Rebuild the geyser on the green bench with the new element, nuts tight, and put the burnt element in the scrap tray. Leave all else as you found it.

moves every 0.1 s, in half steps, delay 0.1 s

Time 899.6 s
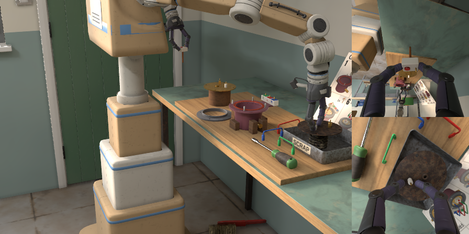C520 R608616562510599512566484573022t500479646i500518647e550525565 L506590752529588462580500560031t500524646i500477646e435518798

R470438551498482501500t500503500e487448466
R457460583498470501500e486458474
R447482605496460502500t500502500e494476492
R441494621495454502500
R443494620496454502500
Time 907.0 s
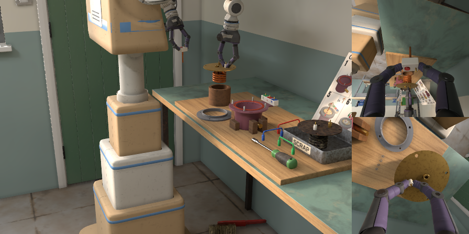C520 R550594682491599509426488566004t500490645i500511646e551506625 L505590752529588461580500560031t500524646i500477646e435517798

R520494408
R520496403
R518496404
R517496407498498501500e507492424
R515496416e503494433
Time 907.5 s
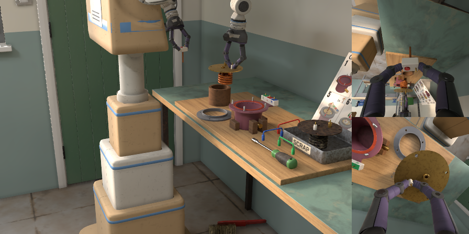C520 R555592661491599509426488566004t500490645i500511646e557505604 L506590752529588462580500560031t500524646i500477646e435517798

R512498429e501496438
R507496457501500502500e499498468
hold
hold
Rt500521489i500465477
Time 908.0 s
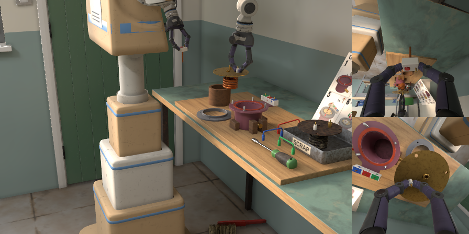C520 R558592648491599508425488565004t500490645i500511646e557503592 L505590752529588462580500560031t500524646i500477646e435517798

hold
hold
R507496473
R515496447500502500500
R523496426
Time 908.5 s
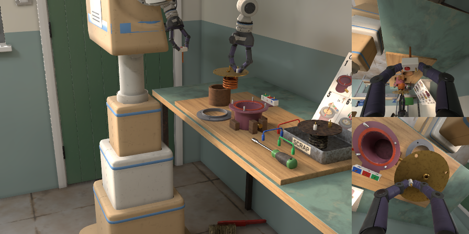C520 R558592646491599508425488565004t500490645i500511646e557504591 L505590752529588461580500560031t500524646i500477646e435517798

R525496420500502500500
R527496415500502500500
R528496417500502500500
R528496417497504499500
R525498420i500465476e482496451
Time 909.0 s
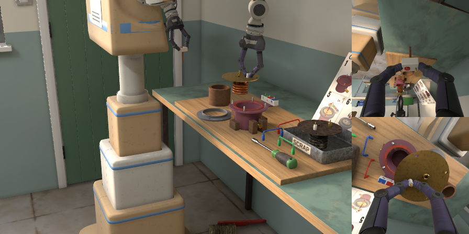C520 R565592627491599508426488567004t500490645i500511646e554504574 L505590752529588462580500560031t500524646i500477646e435517798

R520514438e488502468
R513532461
R504548480
R499552494
R497546499
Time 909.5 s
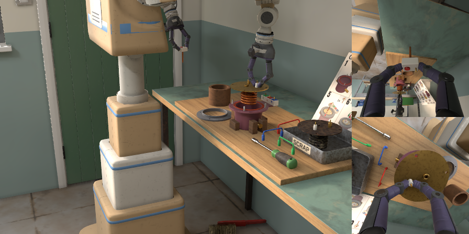C520 R570599613491599507427489568004t500490645i500511646e551507566 L505590752529588462580500560031t500524646i500477646e435518798

R497536499
R497532499
R497526499
R497512499
R497502499
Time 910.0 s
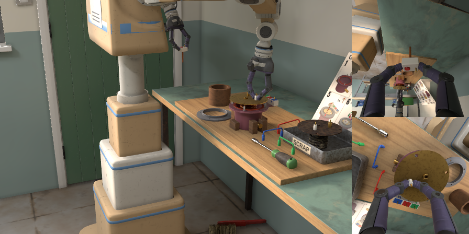C520 R570609613492599507427489568004t500490645i500511646e552513568 L505590752529588462580500560031t500524646i500477646e435518798

R497496499502502499500
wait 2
Rt500520490i500464475
hold
R496494502
R497494503
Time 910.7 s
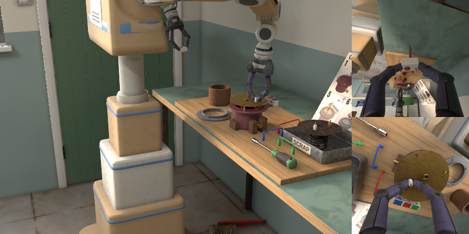C520 R570610613492599507428489568004t500490645i500510646e552513567 L505590752529588462580500560031t500524646i500477646e435518798

hold
R498496501
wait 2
R497498499
R500500500501498502500
R502502499
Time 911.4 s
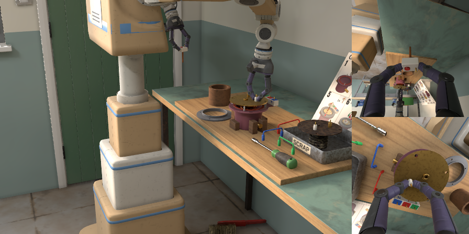C520 R570610614492599507428489568004t500490645i500510646e552513568 L505590752529588462580500560031t500524646i500477646e435518798

R500504500
R497506499
R497506499
R497506499
R497506499
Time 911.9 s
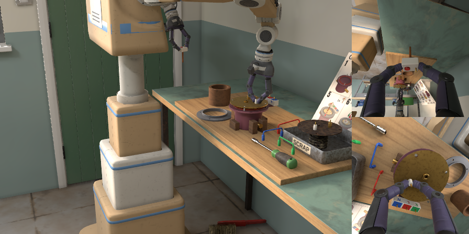C520 R571612614491599508427489568004t500490645i500510646e553514569 L505590752529588462580500560031t500524646i500477646e435518798

R497506499
R497506499
R497504499
hold
R497496499
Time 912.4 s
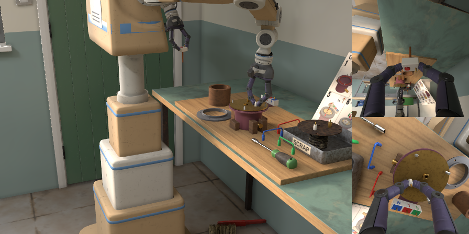C520 R571615614492599507427489568004t500490645i500510646e553516569 L505590752529588462580500560031t500524646i500477646e435518798

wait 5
R497498499500500500500t500512495i500476487
Rt500502499i500496498
Rt500498500i500502500
Rt500496500i500504500
Rt500494500i500506500
Rt500493501i500506500
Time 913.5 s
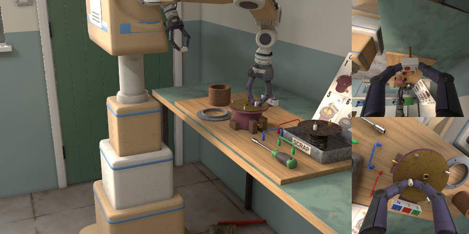C520 R571615614492599507427489568010t500487645i500513647e553516569 L505590752529588462580500560031t500524646i500477646e435518798

Rt500493501i500504500
Rt500493502
R499490498t500494502
R497468499t500494502
R484454514499504498500t500488500i500510500
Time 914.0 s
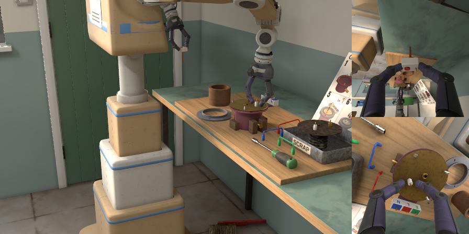C520 R571613614491599507427489568023t500479647i500518647e553515569 L505590752529588462580500560031t500524646i500477646e435518798

R455462542497516497500t500480499i500522500
R430480569494526496500t500471499i500532500
R415494585494530496500t500469500i500537500
R413498590494532496500t500479500e524508588
R413500590494532496500t500488499e522508606
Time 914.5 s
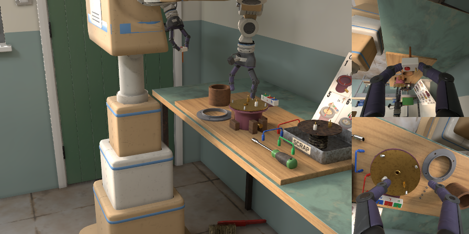C520 R557607628496600505440494580094t500443647i500554648e555514575 L505590752529588462580500560031t500524646i500477646e435518798

R414502587494532496500e513508615
R415506585494534496500t500498500e503508624
R431518571497528497500t500499500e494506613
R455548542497516499500e490528579
R482566515500506500500e492546535
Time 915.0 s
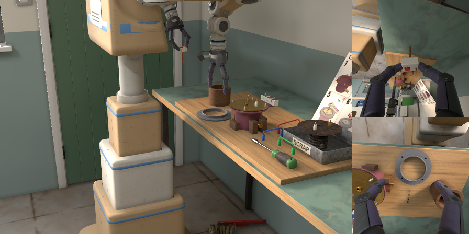C520 R537611649500600500463500593110t500436646i500563647e557515605 L505590752529588462580500560031t500524646i500477646e435518798

R495568498e493554510
R499554494e495548498
R500526496e496532495
R499506498e498512496
hold
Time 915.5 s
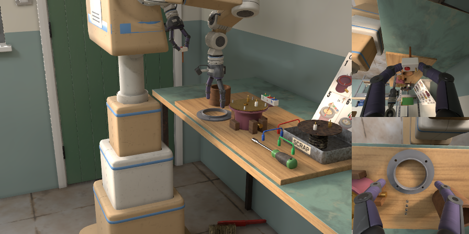C520 R536624650500600499464501593110t500436646i500563647e555526609 L505590752529588462580500560031t500524646i500477646e435518798

hold
R499520498
R499540498
R499544498
R499532498502498499500
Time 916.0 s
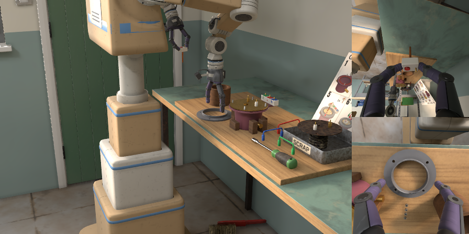C520 R536629650500600499464501593110t500436646i500563647e555530609 L505590752529588462580500560031t500524646i500477646e435518798

R498526496
R498520496
R498510496
hold
hold
